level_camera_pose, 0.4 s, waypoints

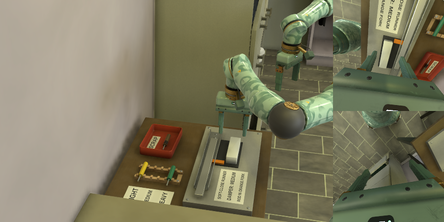R 450 832 1833, 0 100 0, -65 0 -76, 110. L 220 850 1505, 0 100 0, -98 0 21, 63. Base. Camera 981, 1 46 89, 100 -2 0
R612708708500600500435500424110 L555713626500600500402500521063 B500500500

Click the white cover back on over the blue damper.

L555711624500600499402500521063
